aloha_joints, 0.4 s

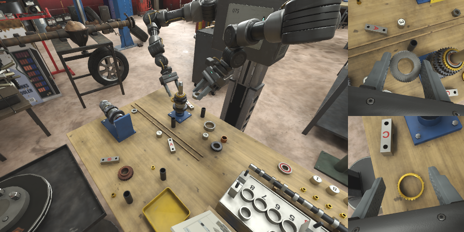R joints 68 62 -106 119 -29 0 -130, 385 -217 58, 6 66 -75, 100 -9 0, 67. L joints 102 11 -110 132 -68 -43 -1, 477 35 217, 57 -32 -76, -49 -87 0, 45. Torso joints 842. Base. Camera 958 410 618, -50 -55 -67, -74 67 0
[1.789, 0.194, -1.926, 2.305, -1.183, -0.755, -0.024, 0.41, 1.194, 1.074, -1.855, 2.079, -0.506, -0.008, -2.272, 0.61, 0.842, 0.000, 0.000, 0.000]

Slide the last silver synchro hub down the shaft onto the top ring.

[1.841, 0.034, -1.795, 2.156, -1.131, -0.599, -0.177, 0.31, 1.192, 1.074, -1.855, 2.077, -0.504, -0.007, -2.274, 0.61, 0.843, 0.000, 0.000, 0.000]
